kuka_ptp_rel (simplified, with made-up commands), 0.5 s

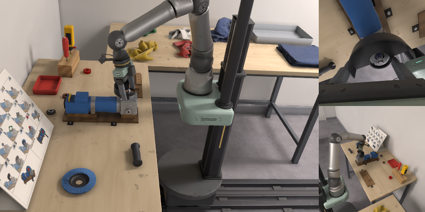R joints -64 24 -39 99 26 74 37, 405 300 138, -22 8 -97, -34 -94 0, 88. Torso joints 452. Camera 418 1464 847, -11 -83 -55, -99 7 8

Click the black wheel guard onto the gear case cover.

PTP_REL {A1 0.35, A2 0.67, A3 0.38, A4 0.75, A5 0.48, A6 -1.20, A7 -0.59}
GRIP(77.9)
